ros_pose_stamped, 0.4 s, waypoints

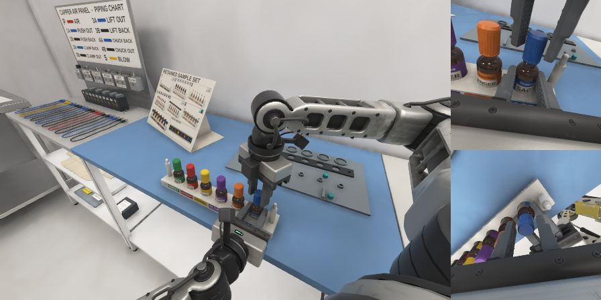R 318 -286 99, 0 0 -100, -100 4 0, 33. L 316 -284 46, 42 -89 -17, -91 -42 0, 31. Base. Camera 113 -50 425, 69 -47 -55, -57 -82 0
right_pose: {position: {x: 0.3177, y: -0.2859, z: 0.0993}, orientation: {x: 0.693, y: -0.721, z: 0.000, w: 0.002}}
right_gripper: {position: 0.0334}
left_pose: {position: {x: 0.3159, y: -0.2836, z: 0.0459}, orientation: {x: 0.646, y: -0.411, z: 0.543, w: 0.344}}
left_gripper: {position: 0.0309}
base: {forward: 0.0000, left: 0.0000, turn_left: 0.000}

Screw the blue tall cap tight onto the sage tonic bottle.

right_pose: {position: {x: 0.3178, y: -0.2857, z: 0.1014}, orientation: {x: 0.926, y: -0.377, z: 0.001, w: 0.001}}
left_pose: {position: {x: 0.3161, y: -0.2834, z: 0.0456}, orientation: {x: 0.646, y: -0.411, z: 0.543, w: 0.344}}
left_gripper: {position: 0.0000}
